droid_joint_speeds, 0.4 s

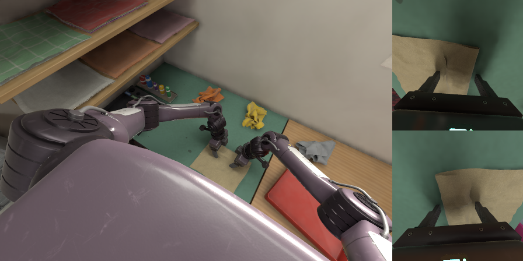R joints 51 4 -88 46 -53 -12 32, 469 35 18, -4 26 -97, -100 0 4, 84. L joints 40 27 -66 59 -60 -19 13, 469 130 17, -4 -26 -97, 100 0 -4, 84. Torso joints 914. Base. Head 35 59. Camera 112 40 809, 41 29 -86, 57 -82 0

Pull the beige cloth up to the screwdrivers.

[-0.01, 0.01, 0.00, 0.02, 0.00, -0.01, 0.00, 0.24, -0.01, 0.01, 0.00, 0.01, 0.00, 0.00, 0.00, 0.23, 0.000, 0.000, 0.000, 0.000, 0.00, 0.00]
